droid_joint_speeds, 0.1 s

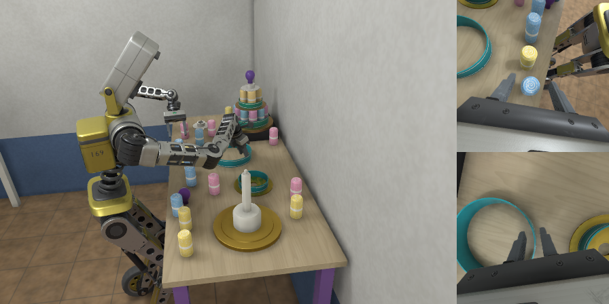R joints 69 0 -69 61 -132 81 40, 578 38 867, 33 9 -94, 26 -97 0, 28. L joints 86 89 -96 117 -55 70 -81, 313 268 929, -10 -63 -77, -99 16 0, 68. Torso joints 387. Base. Camera -13 -1344 1707, 30 82 -48, 93 -37 -5

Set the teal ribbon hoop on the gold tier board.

[-0.12, -0.04, -0.08, -0.14, -0.08, -0.18, 0.03, 0.74, 0.00, 0.00, 0.00, 0.00, 0.00, 0.00, 0.00, 0.38, 0.000, 0.000, 0.000, 0.00]
